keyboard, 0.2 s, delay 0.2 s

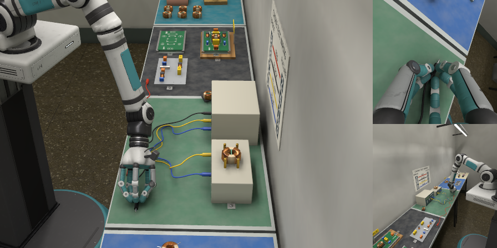R -159 1015 1135, -3 72 -70, -94 21 26, 17, tips 0 -16 147, 15 -5 147, 10 14 147, -9 14 147, -16 -6 146. Base. Camera 1037, -1 55 83, 100 1 0

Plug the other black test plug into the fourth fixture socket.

> f2 x9 thumb 0 2 0 index -2 1 -1 middle -1 -1 -1 ring 1 -2 -1 little 2 0 -1
